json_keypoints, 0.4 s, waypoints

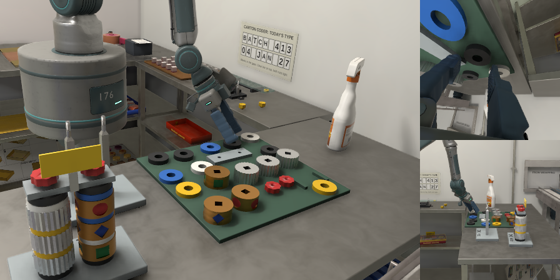R 592 89 49, 51 30 -80, -40 91 8, 56. Camera 1083 -844 477, -48 78 -41, 83 55 7
{"arm": {"points": [530.2, 53.2, 145.3, 607.2, 54.6, 45.7, 576.6, 123.9, 52.1]}}

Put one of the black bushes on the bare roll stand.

{"arm": {"points": [529.6, 53.0, 128.4, 606.7, 54.3, 29.0, 576.3, 123.6, 35.2]}}
